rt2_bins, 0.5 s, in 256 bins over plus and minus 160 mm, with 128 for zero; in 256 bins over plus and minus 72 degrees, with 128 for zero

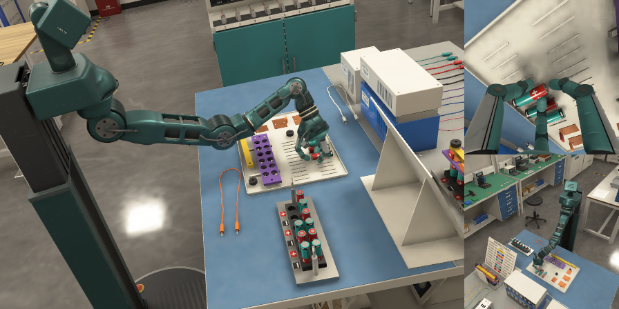R 668 -65 22, 2 9 -100, -30 95 8, 30, tips 0 -24 152, 20 12 153, -20 11 152. Base. Camera 202 -1139 880, 15 81 -57, 94 -29 -18

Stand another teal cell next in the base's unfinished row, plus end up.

0 128 128 127 128 128 128 219 128 132 128 124 125 128 132 126 128 128 128 128
